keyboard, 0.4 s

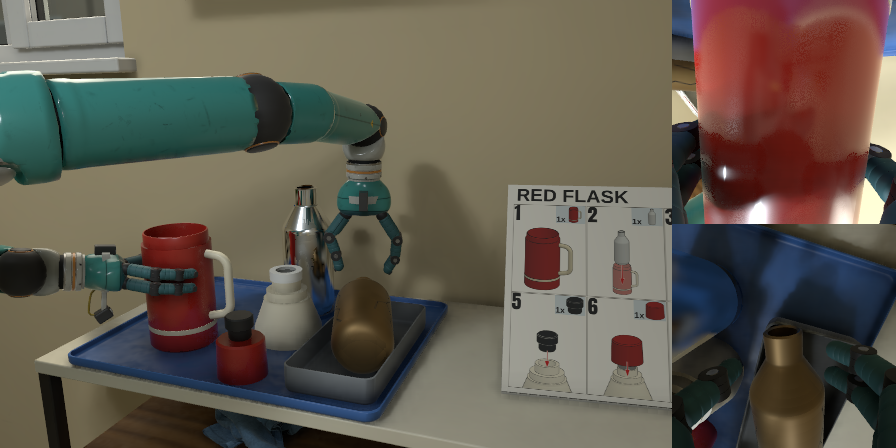R 40 316 1033, -2 100 1, 100 2 -6, 68, tips 0 -43 145, 12 42 147, -12 41 147. L -266 305 983, 90 14 41, -41 -1 91, 104, tips 0 61 146, 12 -61 147, -12 -60 147. Base. Camera 431, -1 23 97, 100 3 0

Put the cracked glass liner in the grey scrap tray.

R> a1 f22 x16 thumb 0 6 0 index 0 -6 0 middle 0 -6 0 L> x15
